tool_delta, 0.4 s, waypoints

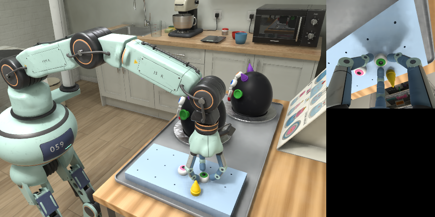R 99 505 544, 0 100 -1, 0 -1 -100, 35, tips 0 -26 146, 21 13 145, -22 13 145. Base. Camera 561, -2 47 88, 100 4 0

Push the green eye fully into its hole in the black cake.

R500500508500500500507t500497501i504502501m497502501
